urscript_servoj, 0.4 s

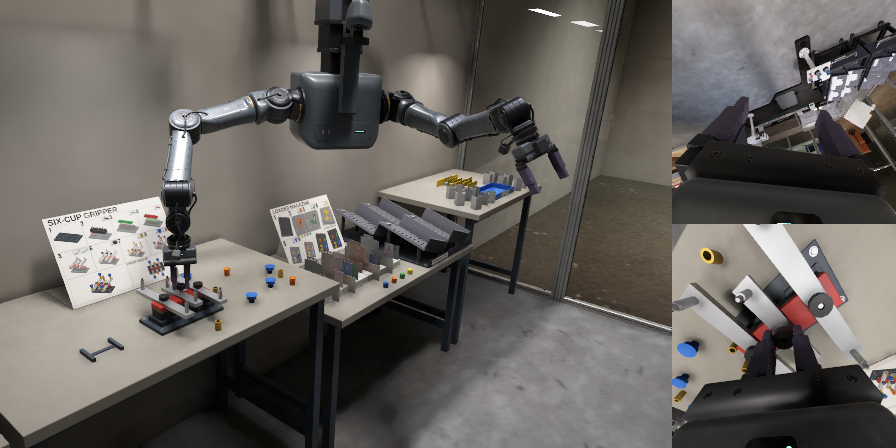R joints 45 78 -79 74 -56 0 -95, 346 -624 960, 0 0 -100, 1 -100 0, 27. L joints 78 8 -22 37 -18 -87 21, 807 308 1357, 43 37 -83, -9 93 36, 94. Torso joints 632. Base. Camera 1877 -743 1658, -88 36 -31, 36 93 5
servoj([0.7888, 1.3562, -1.3852, 1.2851, -0.9690, 0.0068, -1.6624]) # right
rq_move(182) # right
servoj([1.3588, 0.1417, -0.3878, 0.6497, -0.3144, -1.5250, 0.3647]) # left
rq_move(0) # left
set_torso([0.632])
set_base([0.000, 0.000, 0.0000])

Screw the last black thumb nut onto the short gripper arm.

servoj([0.7832, 1.3548, -1.3856, 1.2801, -0.9611, 0.0110, -1.6679]) # right
rq_move(255) # right
servoj([1.3582, 0.1420, -0.3874, 0.6509, -0.3148, -1.5257, 0.3648]) # left
set_base([0.000, 0.000, 0.0001])
